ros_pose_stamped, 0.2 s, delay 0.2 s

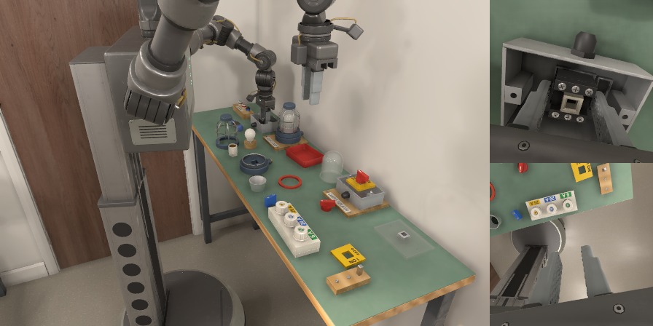R 420 -310 1303, 0 0 -100, 28 -96 0, 24. L 424 530 879, 0 0 -100, -30 95 0, 48. Base. Camera 227 -1071 1585, 5 86 -50, 100 -7 -2
right_pose: {position: {x: 0.4203, y: -0.3103, z: 1.3026}, orientation: {x: 0.990, y: 0.139, z: 0.000, w: 0.000}}
right_gripper: {position: 0.0242}
left_pose: {position: {x: 0.4239, y: 0.5297, z: 0.8792}, orientation: {x: 0.154, y: -0.988, z: -0.002, w: 0.001}}
left_gripper: {position: 0.0480}
base: {forward: 0.0000, left: 0.0000, turn_left: 0.000}

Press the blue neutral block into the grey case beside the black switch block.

right_pose: {position: {x: 0.4203, y: -0.3102, z: 1.3026}, orientation: {x: 0.990, y: 0.139, z: 0.000, w: 0.000}}
left_pose: {position: {x: 0.4241, y: 0.5280, z: 0.9153}, orientation: {x: 0.141, y: -0.990, z: -0.001, w: 0.001}}
